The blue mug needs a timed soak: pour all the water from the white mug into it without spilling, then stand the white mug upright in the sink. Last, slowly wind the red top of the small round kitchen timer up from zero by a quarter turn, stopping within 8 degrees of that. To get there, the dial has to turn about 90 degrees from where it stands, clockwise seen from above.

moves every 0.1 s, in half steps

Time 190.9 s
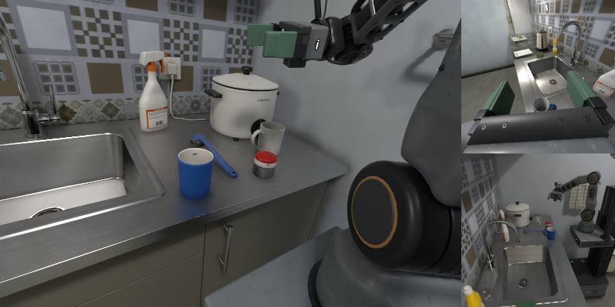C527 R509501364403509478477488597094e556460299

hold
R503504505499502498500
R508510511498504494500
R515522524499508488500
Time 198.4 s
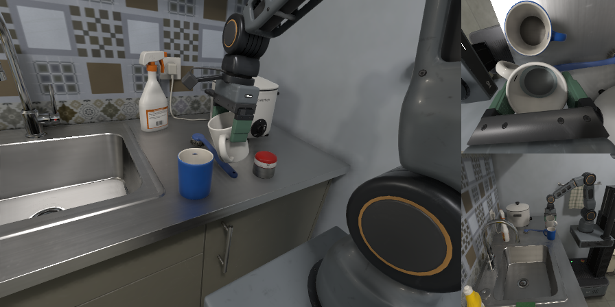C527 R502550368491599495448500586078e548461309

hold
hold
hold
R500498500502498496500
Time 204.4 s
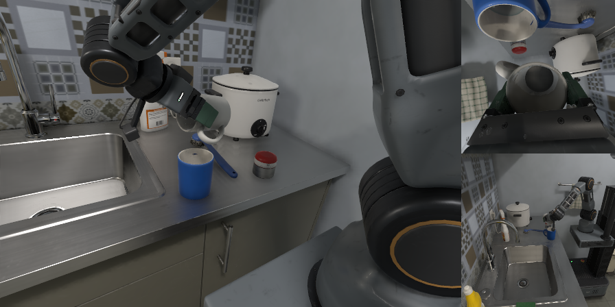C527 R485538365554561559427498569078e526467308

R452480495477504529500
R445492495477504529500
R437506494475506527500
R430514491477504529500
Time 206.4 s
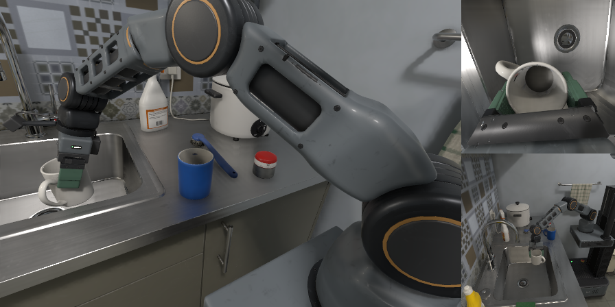C527 R412583355471594482444499583078e496500329

R488582497489502513500
R488570497491502511500
R493550497493502507500
R496530498495500503500
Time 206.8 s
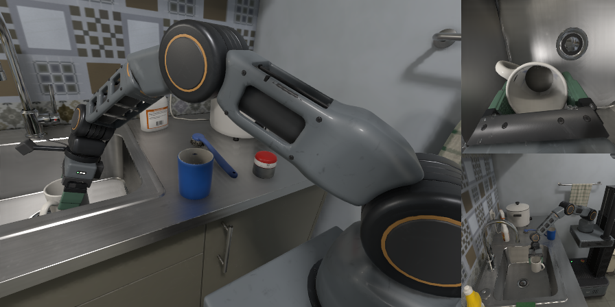C527 R410597355464591477445500583078e493509332

R499512498497500502500
hold
hold
hold
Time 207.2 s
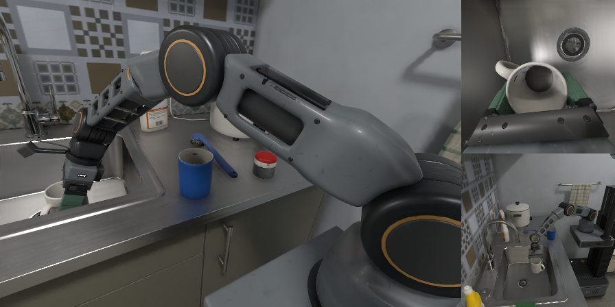C527 R409598355464590476445500583078e492511332

hold
R500506500
R500516500
R500530500498500501500
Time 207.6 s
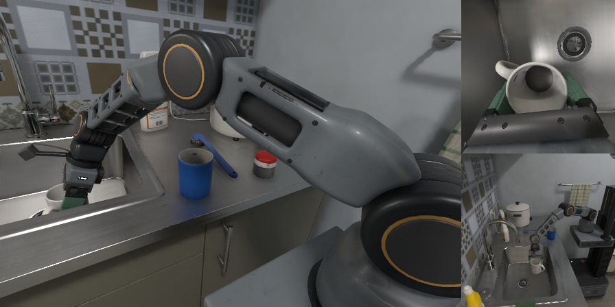C527 R409600355464590476445500583078e492512332

R500538500
R501544502
R501542502
R502534499
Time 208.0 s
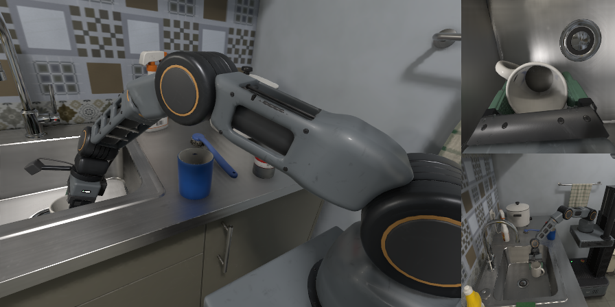C527 R409609355464590476445500583078e490518334

R500522500
R500512500
R503510500
R503510500500500500500
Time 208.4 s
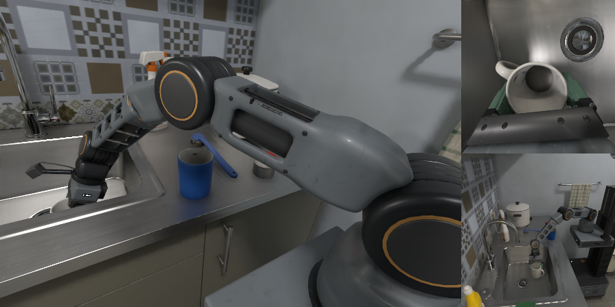C527 R409611355463590476445500583078e490520334

hold
hold
R500508500499500498516
R500502500
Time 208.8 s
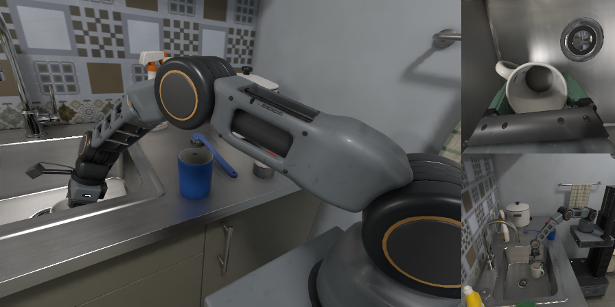C527 R409611354463590476445500583078e490520334

R503494500
R504484502
R508464504
R511448505
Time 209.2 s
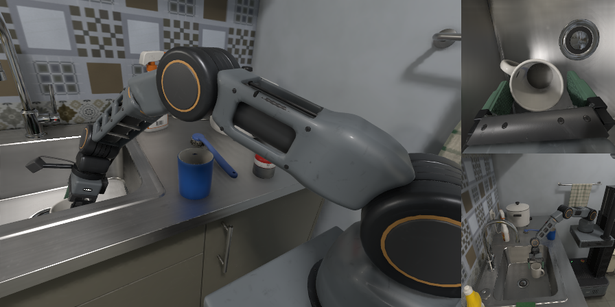C527 R410608355463590476445500583094e491516334

R517430507502498499500
R526420509503496498500
R537414510504494495500
R545412512504492495500
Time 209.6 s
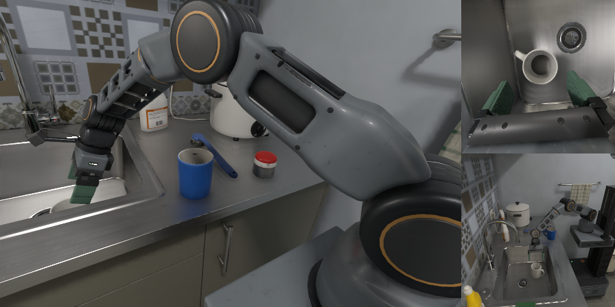C527 R417589357466591477442499582094e496503332

R553414512505490494500
R559416514507490493500
R565420515507490493500
R570424516507490493500
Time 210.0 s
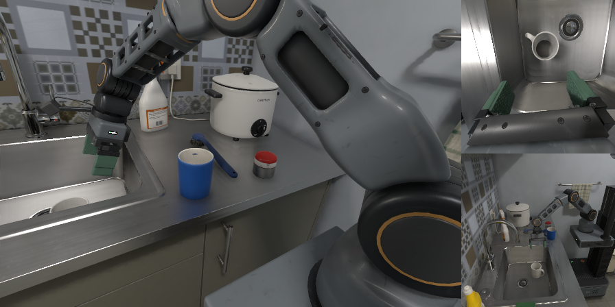C527 R430571360471593479437497577094e506488330

R576426517505490494500
R576428517505490494500
R577430519506490491500
R579432517506490491500
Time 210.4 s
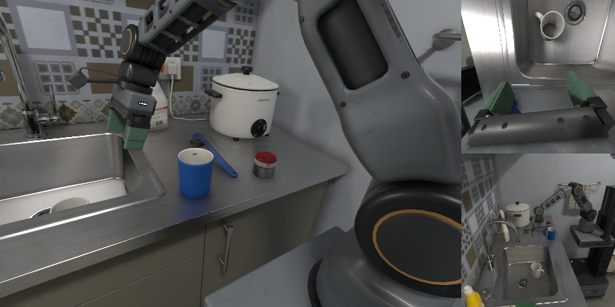C527 R446556364477596482431497572094e518477326

R580432519507490493500
R583436519507490493500
R586448520506490491500
R591462521506490491500
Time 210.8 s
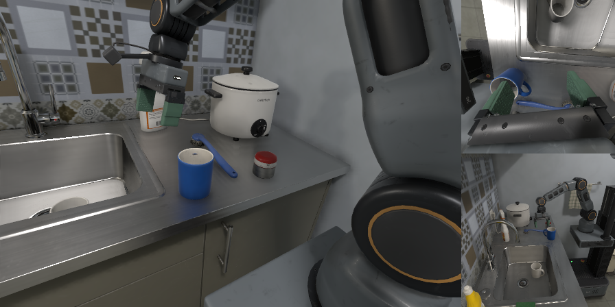C527 R463544369483597485426497567094e529469322

R598480523507488493500
R601492524507488493500
R603498524509488491500
R606500525509488491500
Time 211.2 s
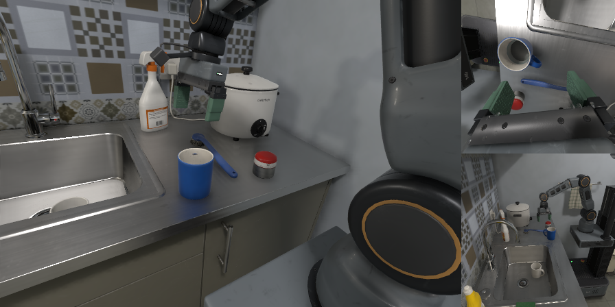C527 R485542374488599490420497560094e539465317

R606502525506488491500
R605504526506490491500
R603510524507490493500
R602516523507488493500
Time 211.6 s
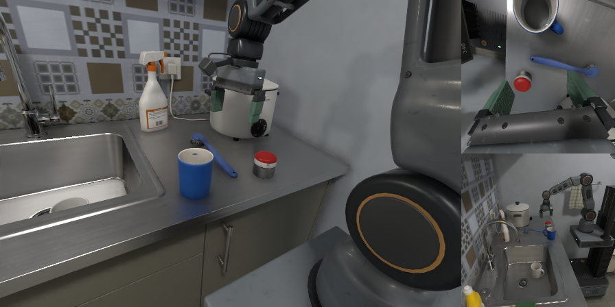C527 R507543379494600494416498554094e546462314

R595530523507490493500
R590542522507490493500
R577546519505492494500
R565546515504494495500
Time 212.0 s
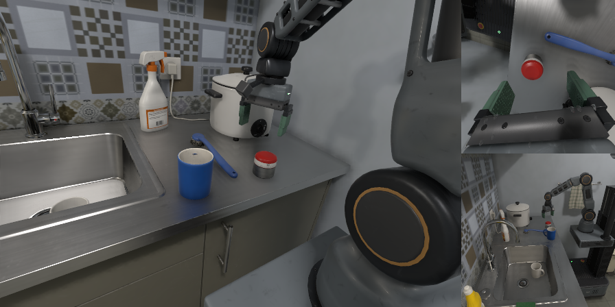C527 R524552384498600498412499548094e550462314

R545536512504496495500
R530522508
R514510502502498499500
hold
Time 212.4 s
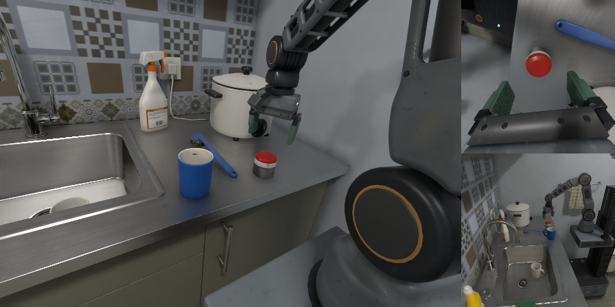C527 R530556385500600500411500546094e551462316

hold
R500506500
R500516500
R497530500
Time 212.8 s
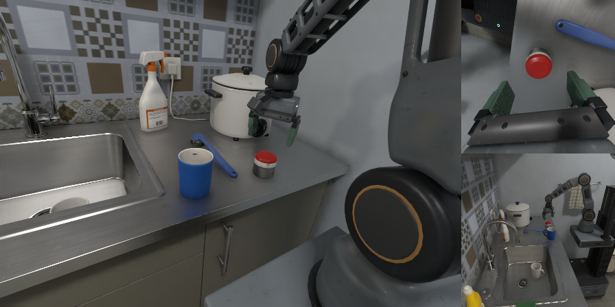C527 R530558385500600500411500546094e550463317

R497542500
R499550498
R499552498
R499546498
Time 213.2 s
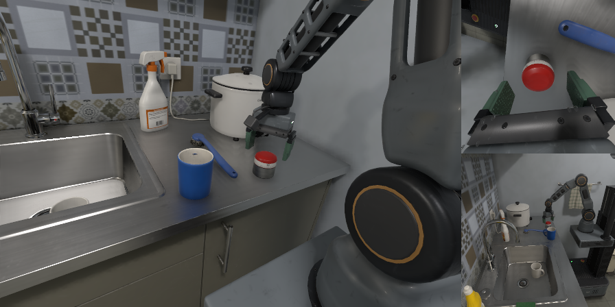C527 R529569385500600500411500546094e549465322

R500538500
R501526502
R500516500
R500506500
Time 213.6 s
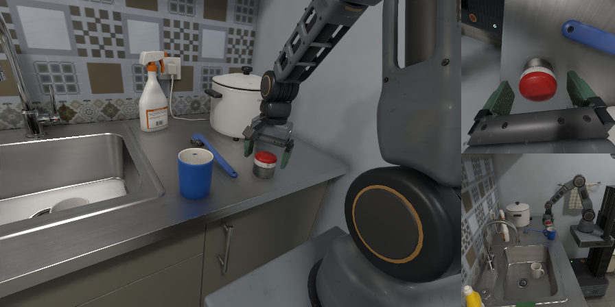C527 R530574385500600500411500546094e548466326

R500502500
hold
hold
R500500500500500500460
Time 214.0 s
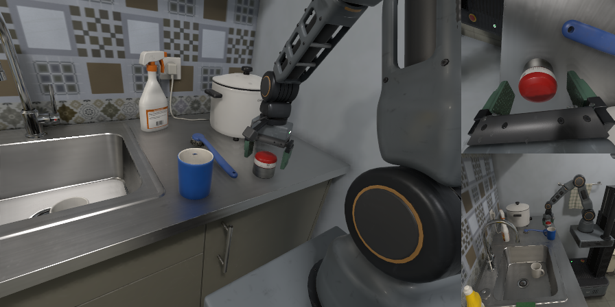C527 R530574385500600500411500546094e548466326

R500500500500500500460
R500500500500500500460
R500500500500500500460
R500500500500500500460
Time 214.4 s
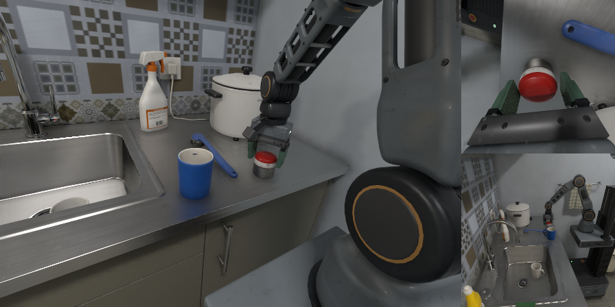C527 R530574385500600500411500546067e548466326

R500500500500500500460
R500500500500500500460
R500500500500500500490
R500500500500500500490
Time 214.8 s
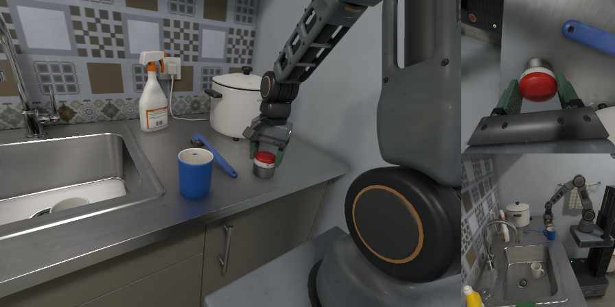C527 R530574385500600500411500546060e548466326

R500506500500500500490
R500512500
R500516500
R500520500
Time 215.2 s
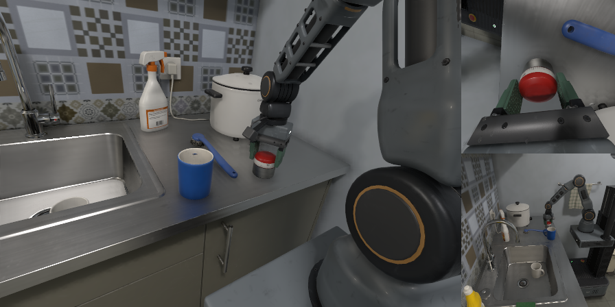C527 R530574385500600500411500546060e547466326

R500520500500502500500
R500520500498506501500
R500520500497510500500
R500520500499514498500
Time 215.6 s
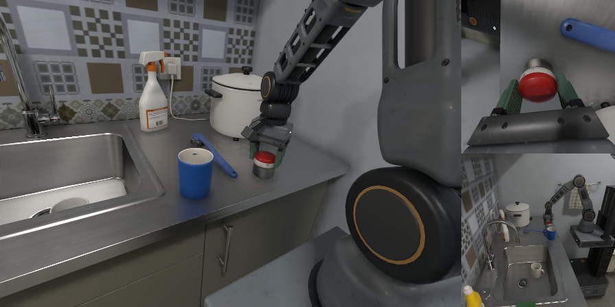C527 R530574385500600500414500551061e547466327

R500518500500518500500
R500518500500520500500
R500518500500522500500
R500518500500522500500
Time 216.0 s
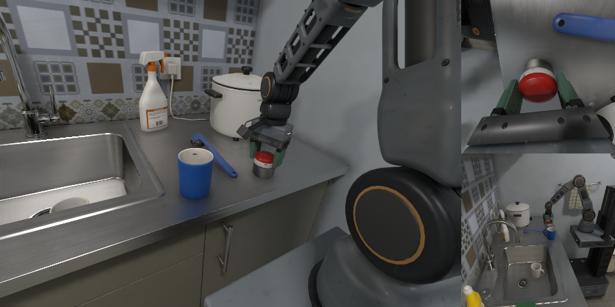C527 R530574385500600501422500563060e547466326

R500518500499524498500
R500518500497524500500
R500518500498522501500
R500518500500522500500
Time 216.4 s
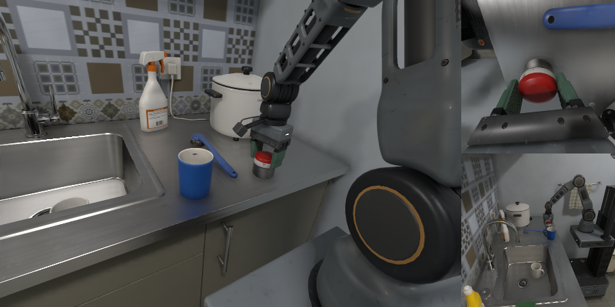C527 R530574385500600500434500575060e547466327

R500518500500522500500
R500518500500522500500
R500516500500522500500
R500516500499524498500
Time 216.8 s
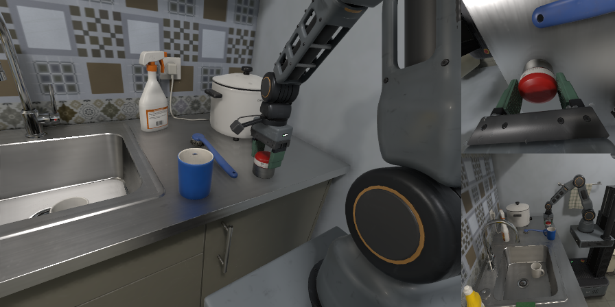C527 R530574385500600500446500584060e548466326

R500516500499524498500
R500516500500522500500
R500516500500522500500
R500516500500522500500
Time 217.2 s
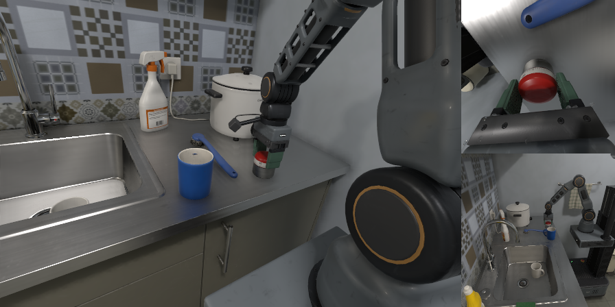C527 R530574385500600500459500591060e547466326

R500516500500522500500
R500516500500522500500
R500516500500522500500
R500516500500524500500
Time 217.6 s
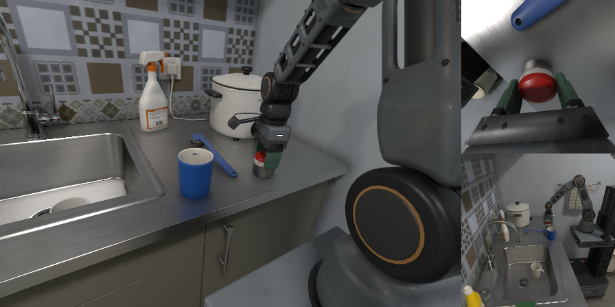C527 R530574385500600500476500597060e547466326

R500516500500524500500
R500516500500522500500
R500516500500522500500
R500516500500522500500
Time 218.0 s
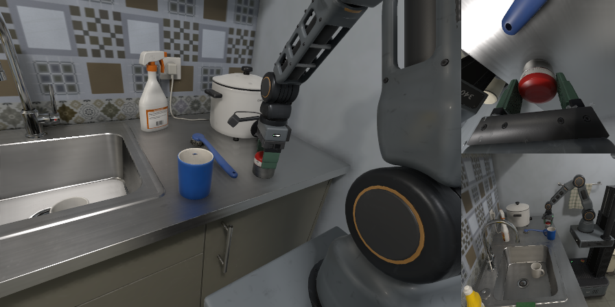C527 R530574385500600500492500600060e548466327

R498516501500522500500
R498516501500522500500
R498516501500524500500
R500516500500524500500
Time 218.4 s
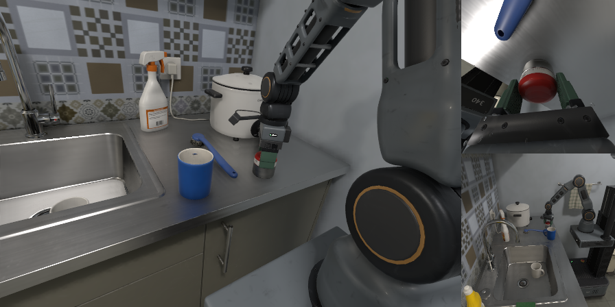C527 R530574385500600500508500600060e547466327

R500516500500522500500
R500516500500522500500
R498516501500522500500
R498516501500522500500
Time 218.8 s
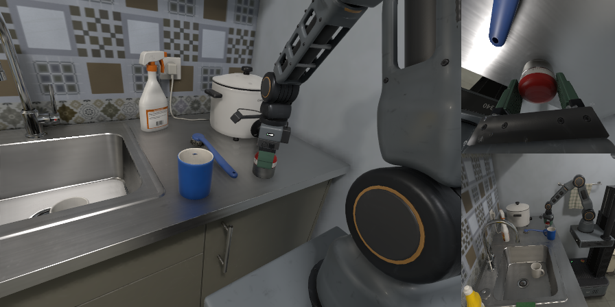C527 R530574385500600500524500597060e548466327

R498516501500524500500
R498516501500524500500
R498516501500522500500
R498516501500522500500
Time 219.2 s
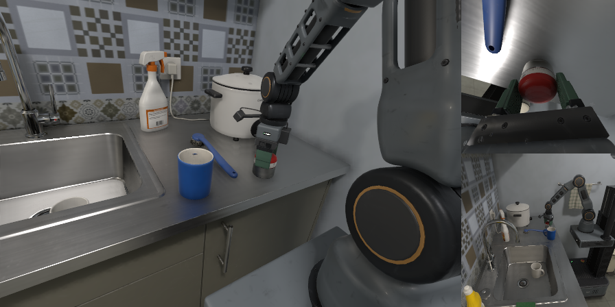C527 R530574385500600500539500592060e548466327

R498516501500520500500
R498516501500518500500
R498516501500514500500
R498516501500508500500
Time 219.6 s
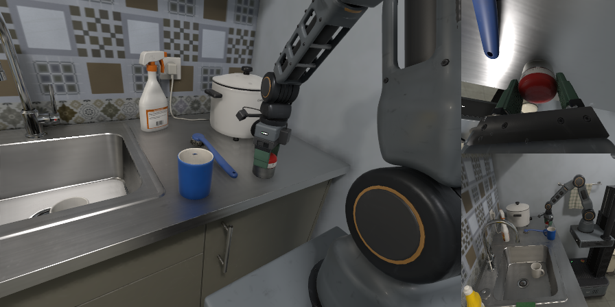C527 R530574385500600500549500587060e548466327

hold
hold
R500510500500502500533
R500504500
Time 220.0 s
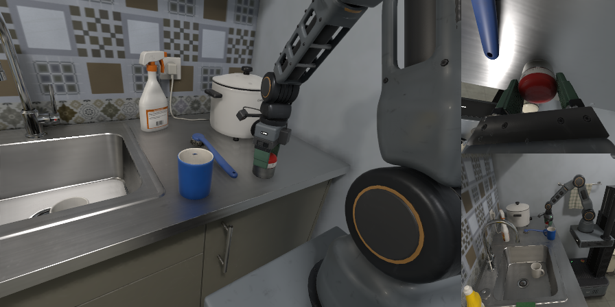C527 R530574385499600500550500586060e548466326

hold
R500502500
hold
R502496499
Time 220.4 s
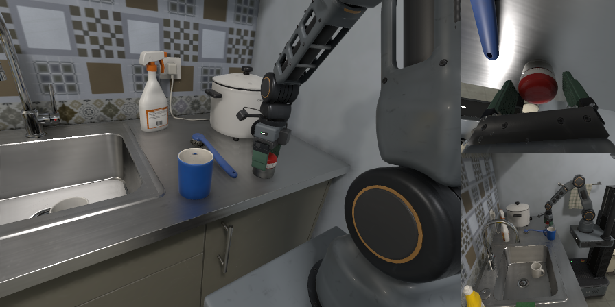C527 R530575385500600500550500586084e548466326

R502490499
R500484500
R501472502
R507460503500502500500
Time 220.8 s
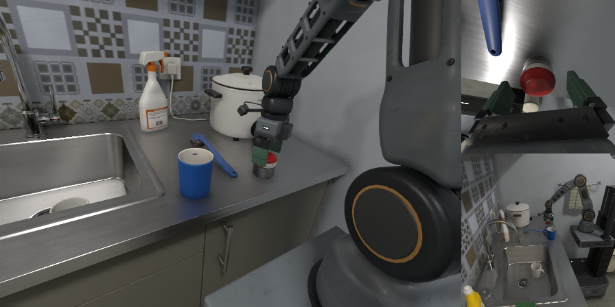C527 R530570385499600500551500586093e548465324

R521454505500508500500
R537454510500514500500
R557462518499522498500
R575470522499528498500
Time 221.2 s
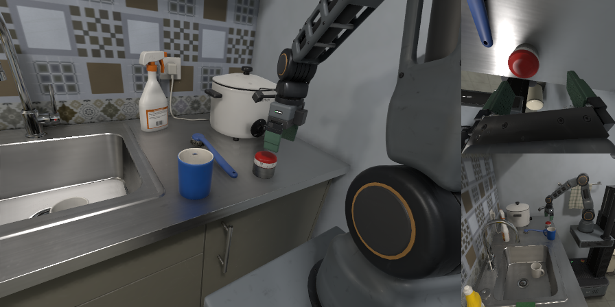C527 R539561388500600500561500579093e552463319

R586474527500534500500
R589476525500536500500
R582480522502532499500
R571482520500528497500
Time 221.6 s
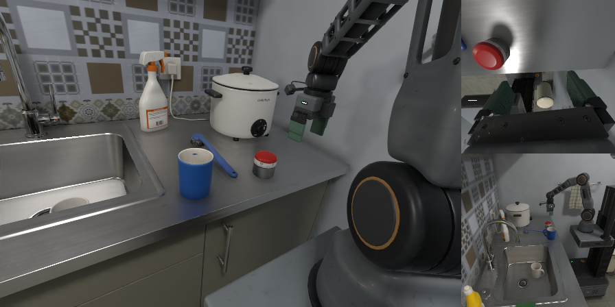C527 R557556393499600500578500562093e556463320

R550488516499520498500
R533492511500512500500
hold
hold
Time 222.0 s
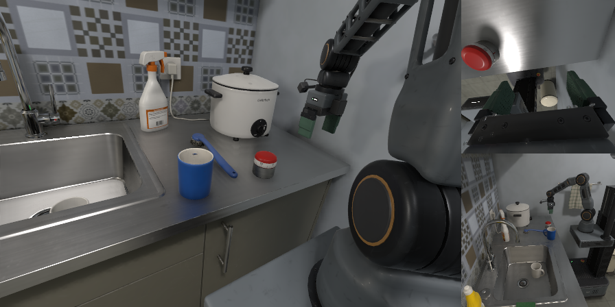C527 R563554395499600500583501556093e558464321

hold
hold
hold
hold
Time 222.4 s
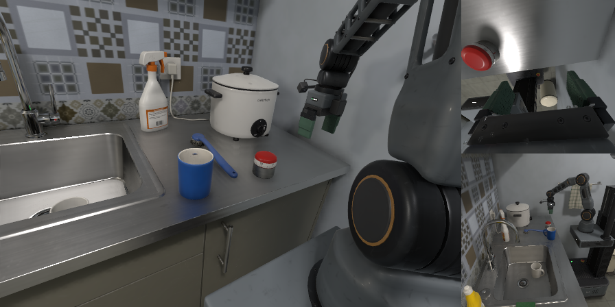C527 R563554395500600500583500556093e558464321

hold
hold
hold
hold
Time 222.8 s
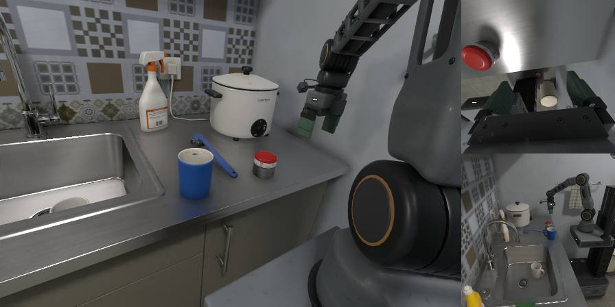C527 R563554395500600500583500556093e558464321

hold
hold
hold
hold
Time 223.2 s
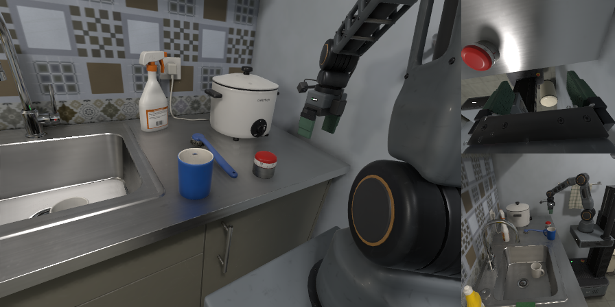C527 R563554395500600500583500556093e558464321

hold
hold
hold
hold
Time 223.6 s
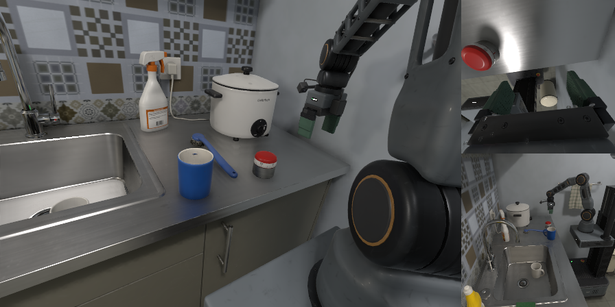C527 R563554395500600500583500556093e558464321

done
